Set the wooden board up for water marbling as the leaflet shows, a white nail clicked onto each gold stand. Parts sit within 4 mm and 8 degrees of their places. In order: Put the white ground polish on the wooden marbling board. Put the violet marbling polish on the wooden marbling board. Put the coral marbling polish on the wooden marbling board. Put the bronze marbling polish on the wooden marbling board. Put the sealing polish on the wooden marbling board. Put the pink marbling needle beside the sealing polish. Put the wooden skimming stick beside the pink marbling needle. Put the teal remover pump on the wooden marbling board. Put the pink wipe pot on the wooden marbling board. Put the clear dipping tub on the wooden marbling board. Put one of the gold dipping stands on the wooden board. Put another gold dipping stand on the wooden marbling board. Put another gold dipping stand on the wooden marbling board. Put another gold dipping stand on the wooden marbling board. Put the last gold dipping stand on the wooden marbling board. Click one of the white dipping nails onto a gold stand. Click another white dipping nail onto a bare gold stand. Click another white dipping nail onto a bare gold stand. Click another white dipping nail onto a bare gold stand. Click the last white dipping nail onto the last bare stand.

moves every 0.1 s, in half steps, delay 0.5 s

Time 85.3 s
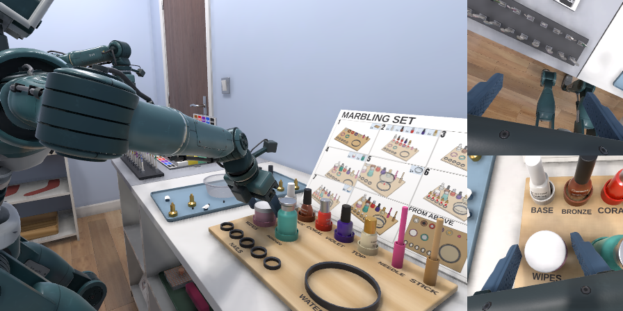C513 R518574411540583540570500429068e460507327 L400520526501600500565499424110e328478544

R460496594497512536500e571462582 Le500500500
R456516601497512538500e568460593
R457524602497510538500e560466599
R455530599499508537500
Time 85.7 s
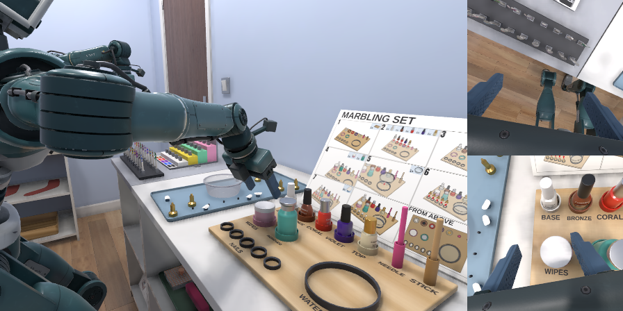C513 R517562415537585538568503427068e460506327 L400520526501600500565499424110e328478544

R462528586501506531500
R470528566502504524500
R481524542501502515500
R493512517
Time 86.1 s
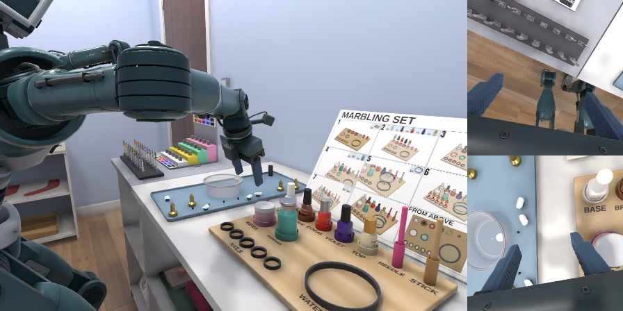C513 R508562435516593534559518421068e474499343 L400520526501600500565499424110e328478544

R499502503
hold
hold
R498518505500500500462
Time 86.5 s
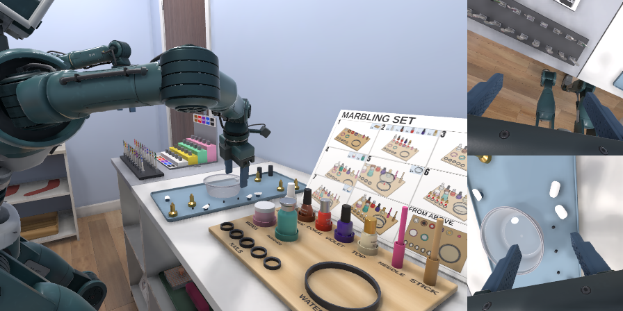C513 R501568451498594533550530419068e483497361 L400520526501600500565499424110e328478544

R496536509
R496542509
R496534509
R498518505
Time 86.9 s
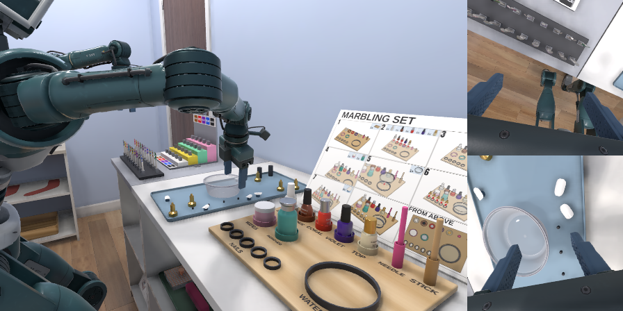C513 R501569452497594533550530419068e483498364 L400520526501600500565499424110e328478544

hold
R500500500
hold
R500500500500500500470
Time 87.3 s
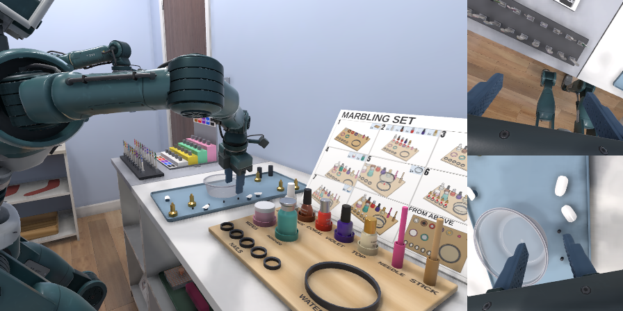C513 R500575454497594533550530419044e484500366 L400520526501600500565499424110e328478544

hold
hold
hold
hold
hold
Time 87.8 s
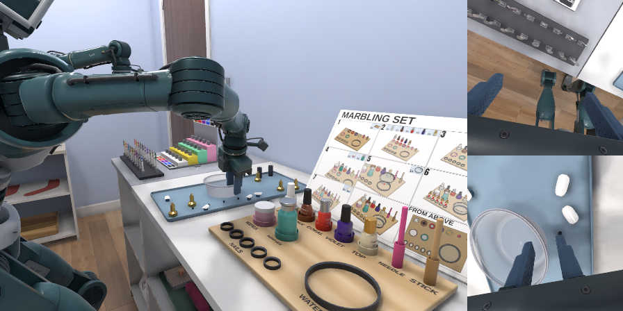C513 R500577454497594533550530419030e484501367 L400520526501600500565499424110e328478544

R500496500
R499476498
R502452492500502500500
R509430470500508500500e487470464
